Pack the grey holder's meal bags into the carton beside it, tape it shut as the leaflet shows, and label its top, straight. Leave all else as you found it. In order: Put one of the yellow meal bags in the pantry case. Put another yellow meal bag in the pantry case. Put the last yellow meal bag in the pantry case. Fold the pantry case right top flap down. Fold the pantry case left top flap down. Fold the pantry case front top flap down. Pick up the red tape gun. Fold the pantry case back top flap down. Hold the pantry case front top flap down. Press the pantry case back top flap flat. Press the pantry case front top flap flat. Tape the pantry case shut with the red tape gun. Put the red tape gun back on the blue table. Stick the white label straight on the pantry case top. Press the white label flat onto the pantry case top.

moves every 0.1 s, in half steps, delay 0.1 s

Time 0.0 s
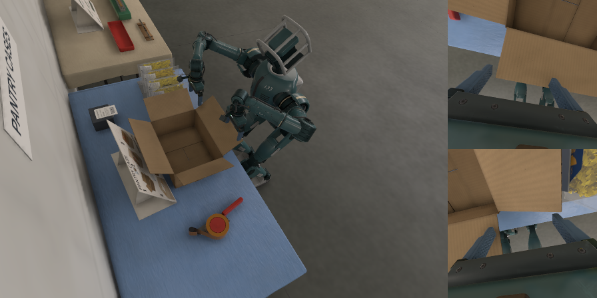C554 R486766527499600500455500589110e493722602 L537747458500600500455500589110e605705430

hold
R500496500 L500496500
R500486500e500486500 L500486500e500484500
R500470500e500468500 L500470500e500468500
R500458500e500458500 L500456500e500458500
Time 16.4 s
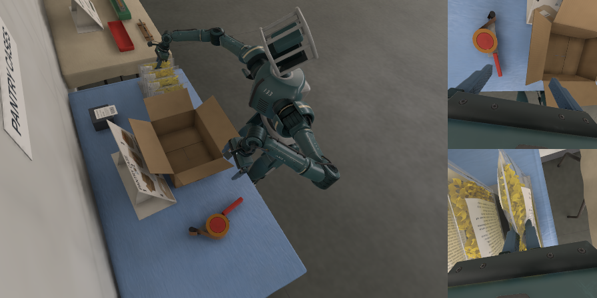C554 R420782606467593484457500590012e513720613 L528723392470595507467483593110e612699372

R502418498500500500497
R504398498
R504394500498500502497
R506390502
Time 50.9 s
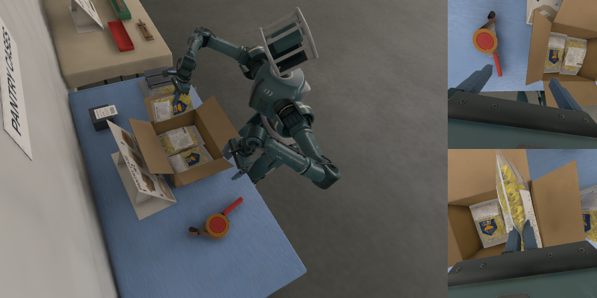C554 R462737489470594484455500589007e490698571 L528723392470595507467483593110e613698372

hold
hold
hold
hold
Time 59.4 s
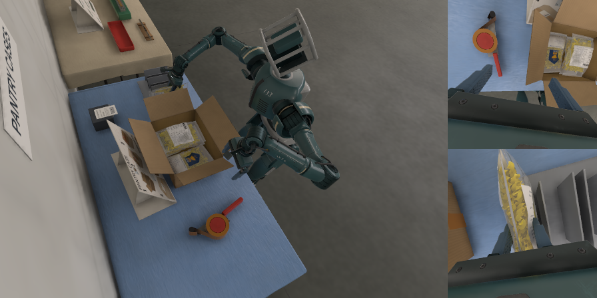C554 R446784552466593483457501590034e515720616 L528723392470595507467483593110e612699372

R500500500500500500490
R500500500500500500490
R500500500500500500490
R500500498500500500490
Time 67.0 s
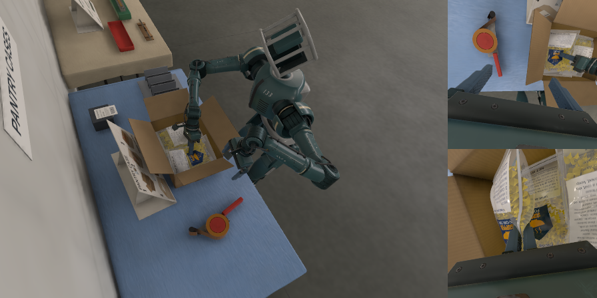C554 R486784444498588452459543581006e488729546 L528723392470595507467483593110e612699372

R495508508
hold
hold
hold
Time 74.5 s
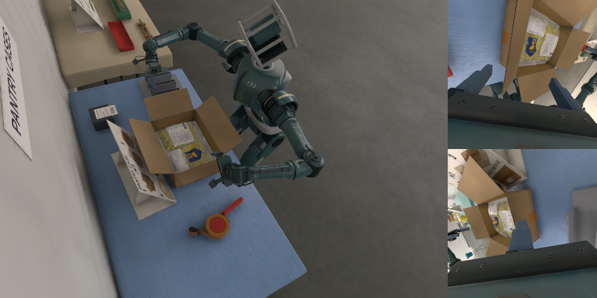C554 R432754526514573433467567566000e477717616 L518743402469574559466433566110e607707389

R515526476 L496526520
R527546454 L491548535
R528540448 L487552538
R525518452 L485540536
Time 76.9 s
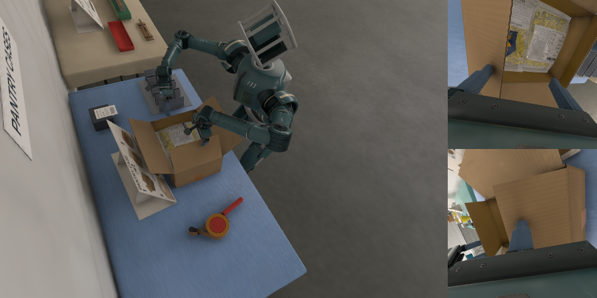C554 R456758480514573433466567566000e463718591 L494748451486595528457469585110e565681398

R507538483 L483550537483500491500
R505542487e496510487 L483556533483500491500
R504544491e497512485 L486560530483500493500
R501542496e498512489 L489566526483500493500
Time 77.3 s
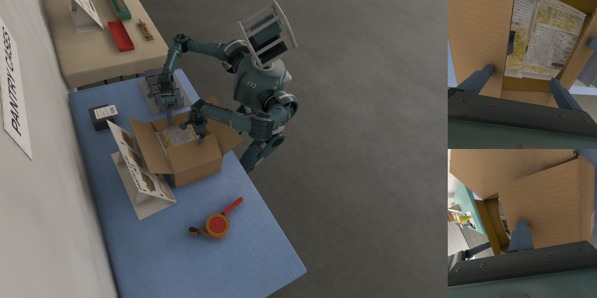C554 R458765476514573433466567566000e462720587 L491758458493599515455484588110e550678408

R498532500 L490570520483500493500
R498522502 L493568513483500493500e446516547
R497512504 L497542507e468508530
L497516504498500498500
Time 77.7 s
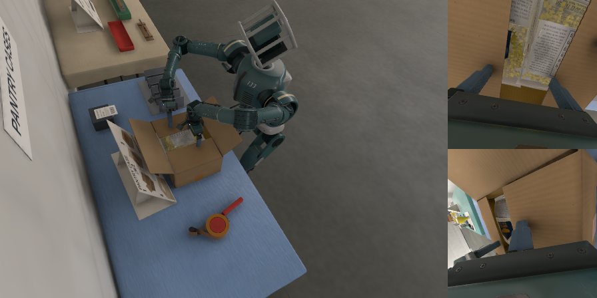C554 R459772475514573433467567566000e462723586 L489773463499600501455499589110e537681418

hold
hold
hold
L500502500
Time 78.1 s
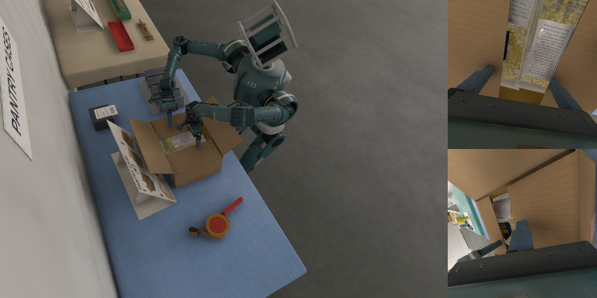C554 R458772475514573433466567566000e462723586 L488774463501600500455501589110e535681420

hold
hold
hold
hold
R472470521
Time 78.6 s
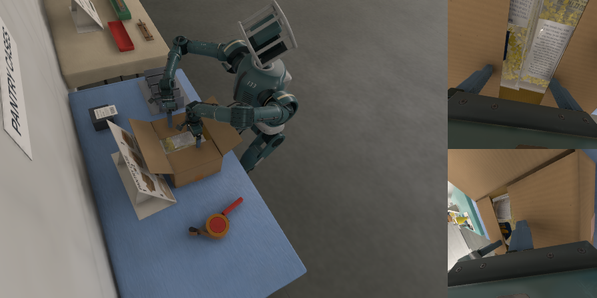C554 R458772475514573433466567566000e462723586 L488774463500600500455501589110e535681420

R445442540
R436436545
R440446539498502498500
R441462530494512491500
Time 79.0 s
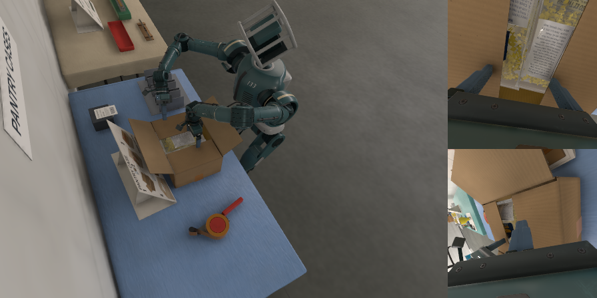C554 R449762481514573433466567566000e463720590 L488774463500600500455501589110e535681420

R443478522487522485500
R444492516485528483500
R445496512485528483500
R445496510483528482500
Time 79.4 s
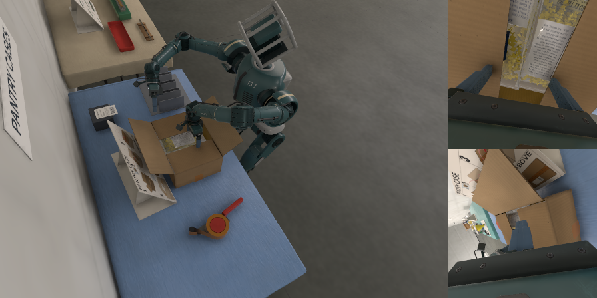C554 R437757486511567426483574565000e464721594 L488774463500600500455501589110e535681420

R445500512483528481500e504506509
R445498512485528483500e503504507
R443496511485528483500
R445502510485526483500
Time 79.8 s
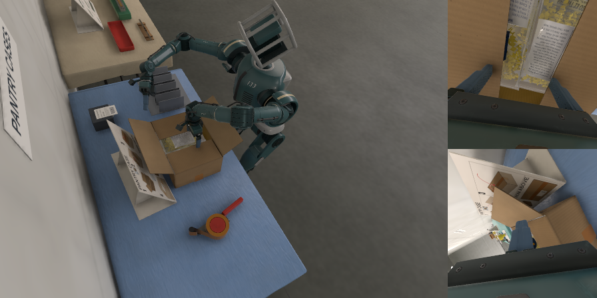C554 R425756488503556418506582557000e465723596 L488775463500600500455500589110e535681420

R449506502485526483500
R460526476490518490500
R469546451495508495500
R480556433
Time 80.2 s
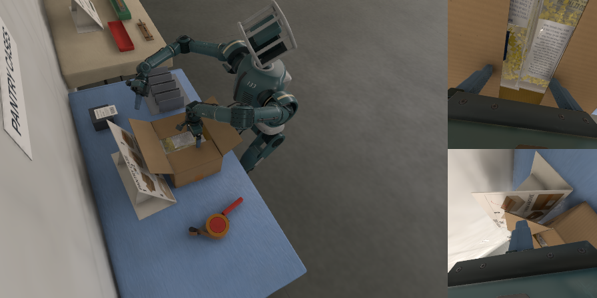C554 R414758487494548413525585546000e465727594 L488774463500600500455501589110e535681420

R488552426
R490546423
R492538427
R498506445
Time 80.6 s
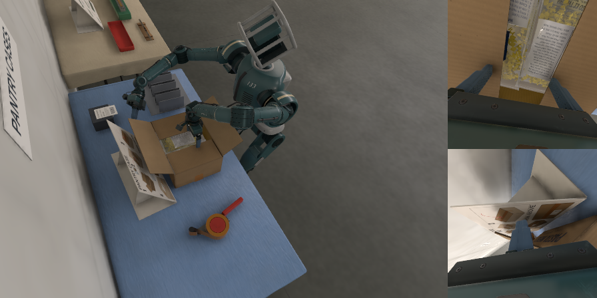C554 R411769472494548412526585545000e462734578 L488774463500600500455501589110e535681420

R506470469e493472482
R516446489e494458511
R528438501
R542444514
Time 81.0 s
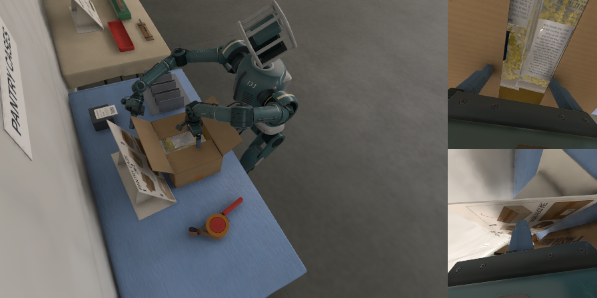C554 R413765464494548412526586545000e461731572 L488774463500600500455501589110e535681420

R553452520
R563460524
R566470527
R570482530
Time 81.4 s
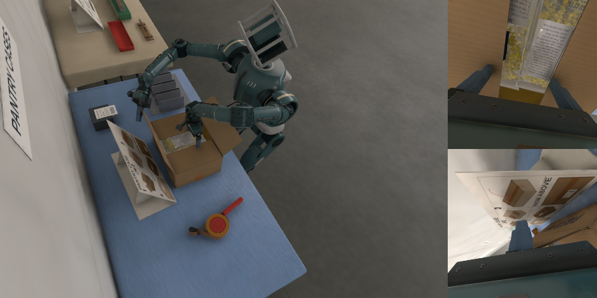C554 R422755469493548412526586545000e461724583 L488775463500600500455501589110e535681420

R572490530e516468554
R570500530e516470546
R568508529
R565520531
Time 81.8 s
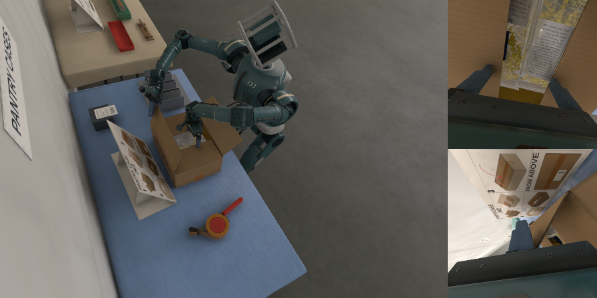C554 R437753475493548412526586545000e464717595 L488775463500600500455500589110e535681420

R563530530
R556542527
R550552524
R543562518
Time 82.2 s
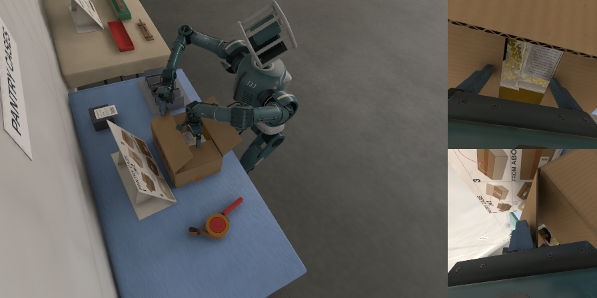C554 R450759482493548412526586545000e468715602 L488775463500600500455500589110e535681420

R537566517
R534550515
R526530513
R515514507
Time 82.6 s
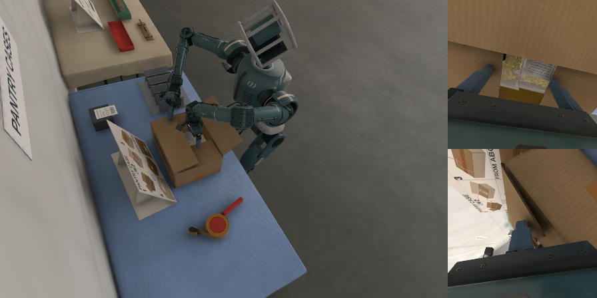C554 R457770486493547412526586544000e470721605 L488775463500600500455500589110e535681420

hold
hold
hold
R493496525502498498540 L505472493
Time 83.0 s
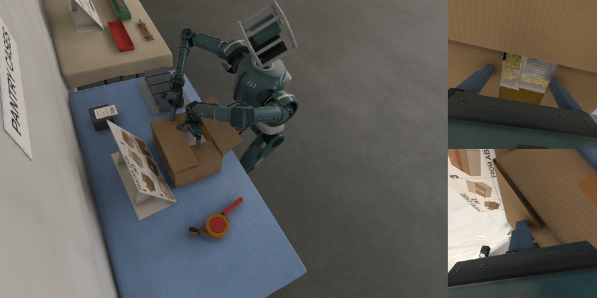C554 R459771486493547412526586544000e470722606 L488775463500600500455500589110e535681420

R485486548502500500540 L510442488
R474476562502502500540 L515424485
R475476568502502500540 L515418485e546462484
R475462566 L514414482e547462487
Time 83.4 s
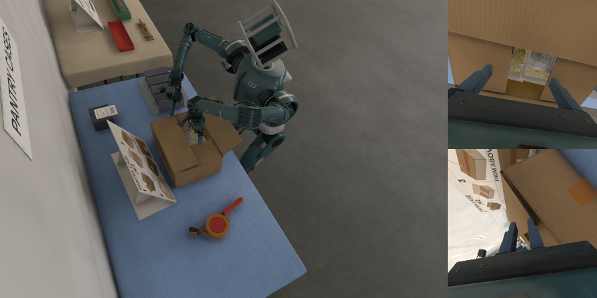C554 R456767496494548412526586545025e474717612 L491762461500600500455500589110e541677417

R482438553 L514418478e548468485
R489416535500498500500 L517434475504492499500
R494402523 L516450470513476494500
R495396517 L514468468522462490500
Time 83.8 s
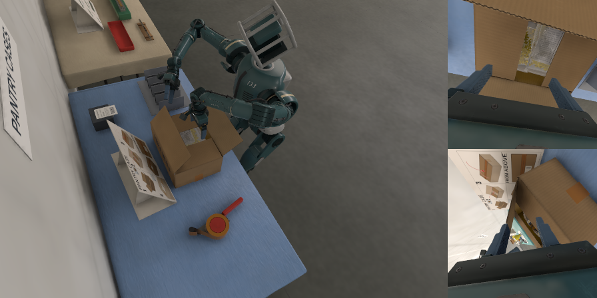C554 R452753506494548412526586545051e483716623 L494746456500600503451498587110e551670413

R497392516 L513480464526456491500
R498412502507494503500 L513488462526456491500
R498454469520480514500 L511490461526456491500e544538453
R497486440530470522500 L509490461526456491500e543542455
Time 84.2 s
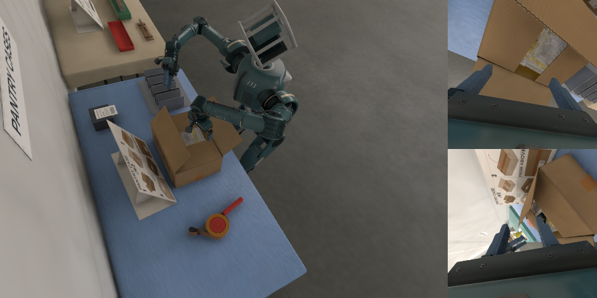C554 R452733508495552415522584550051e485712625 L498742449503597523426487565110e561674404

R499492429536466525500e427452411 L509490461527458489500e545544458
R506486424536466527500e434444398 L511486461526458491500e546546462
R512480419536466527500e444438387 L511488461526456491500
R519476412536466525500 L509486461526456491500
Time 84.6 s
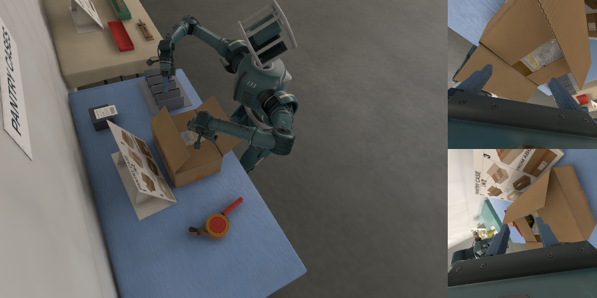C554 R452730492503572430491570571051e471703606 L500739440498591542408482535110e571684396

R530470406536468525500 L509486461524458490500e549536477
R545464401534468523500 L510486459526456491500e551542477
R559464403533470519500 L508488459526456491500
R575466408532470514500 L508486459526456491500
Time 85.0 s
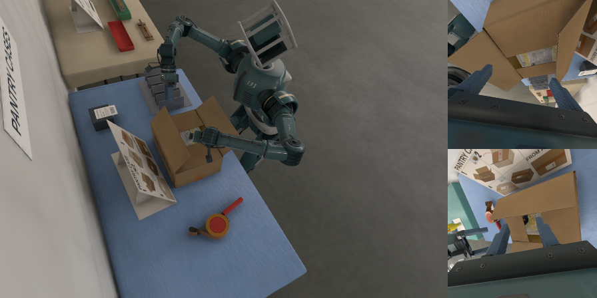C554 R460723472503588452461545580051e465689577 L502736431487581557401485500110e582692391

R589472419533472508500 L508486459526458491500
R581478440528478505500e538462389 L506484456526458491500
R544490470e525478446 L506486456526456491500
R511498494502498500500 L504488466520464492500e542532496
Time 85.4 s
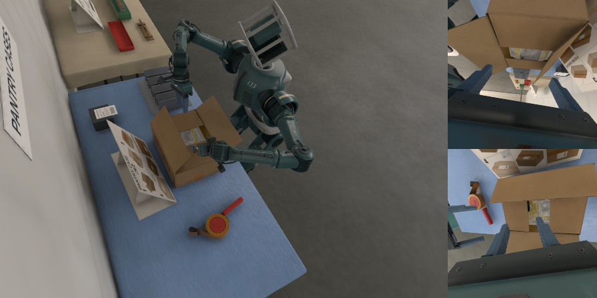C554 R477718458504596473444524579051e471679548 L504733422473570566406495466110e592698389

L501494484511482496500e519520497
hold
L500500500
hold
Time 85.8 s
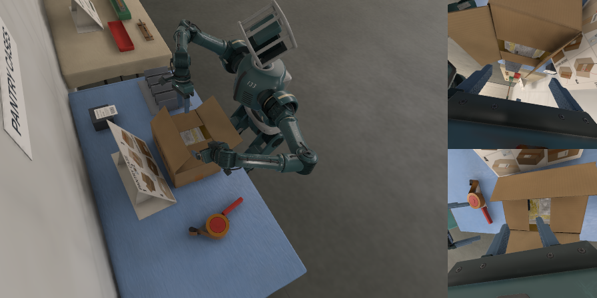C554 R477718458504596473445525580051e472678547 L505732419466566567411500455110e598702388

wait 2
B500502500
B500505501
B500509503
R500500498 B500513504
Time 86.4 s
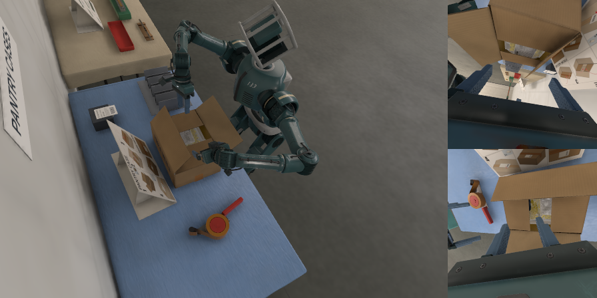C554 R478718456504596473445525579051e472678546 L505732418466566567411500455110e598702388

B500516505
B499520506
B499523507
B500526508
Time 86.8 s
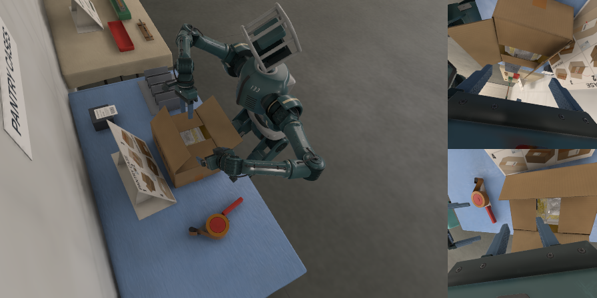C554 R482718448505596473443525578051e475678539 L511732410465566567412500453110e603702382

B500529508
B499531509
B499533510
B499535511
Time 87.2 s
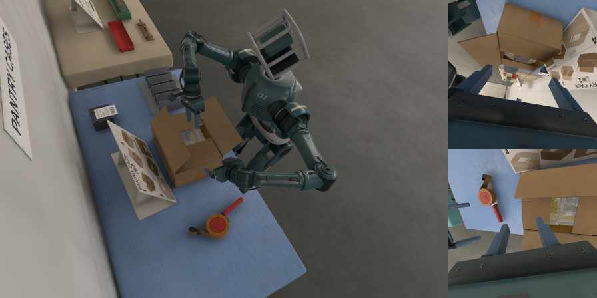C554 R490718434505596473441525577051e480678525 L520732397463566566413500451110e613702372

B500537511
B500537511
B499538511
B499539511
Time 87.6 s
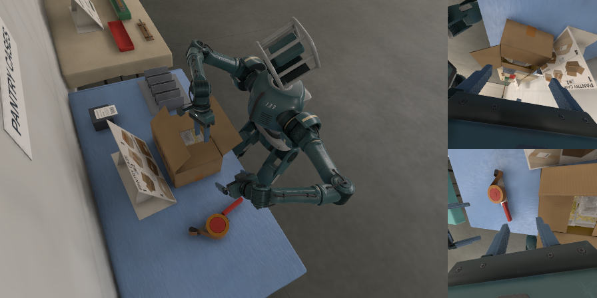C554 R501718417506596473439525575051e488678508 L531732381461566564415500448110e625702360

B499539512
B499538512
B499538511
B499536510
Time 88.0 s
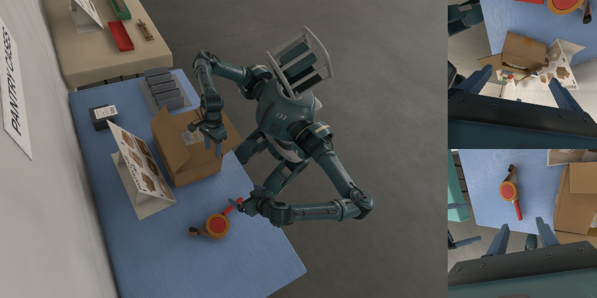C554 R513718400507596474436525573051e496678490 L544732365459566563417500445110e639702347

B500535511
B500533510
B500531509
B499528508
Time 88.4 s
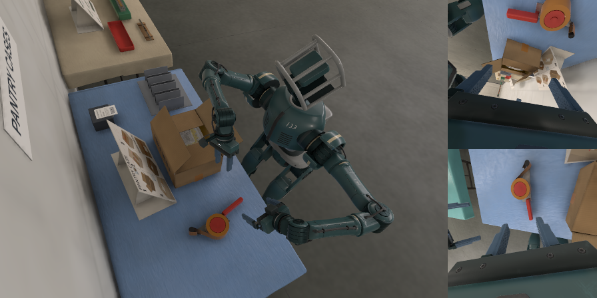C554 R523718385508596474434525571051e504678475 L556732351457566562418500442110e651702335

B499525508
B499522507
B500520506
B500516504
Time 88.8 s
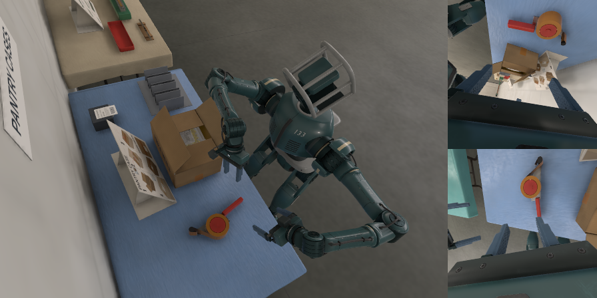C554 R531718375508596474432525569051e511678463 L565732341455566561420500441110e661702327

B500512503
B500507502
B500504502
hold
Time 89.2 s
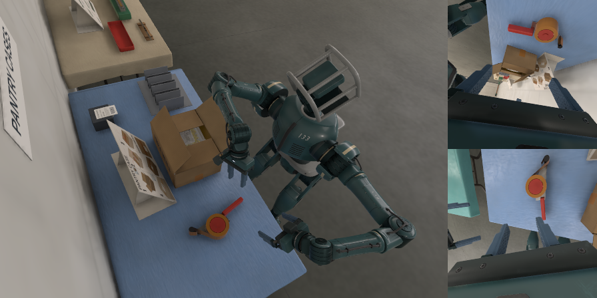C554 R535718371509596474432525569051e514678458 L569732337455566560420500440110e665702323

hold
hold
R496546500512500496500
R493594502523500491500
